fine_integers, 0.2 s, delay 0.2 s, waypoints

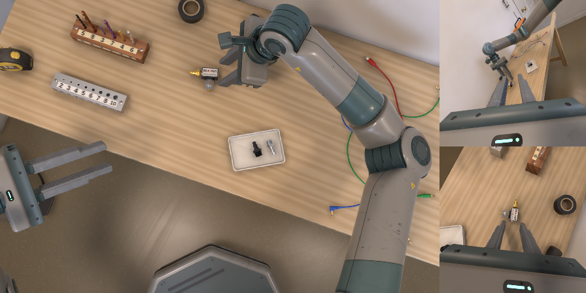R 655 -342 895, 18 32 -93, 87 -49 0, 40. L 552 -48 1098, -2 -93 -37, -83 22 -51, 30. Camera 385 -187 1836, 13 -7 -99, -44 -90 1
65453,-34203,89471,-25140,-14622,-4826,3984,55155,-4844,109844,10291,-19753,13241,2954

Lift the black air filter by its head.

65803,-33480,87671,-25188,-14637,-4883,3984,55149,-4860,109828,10304,-19754,13223,2954
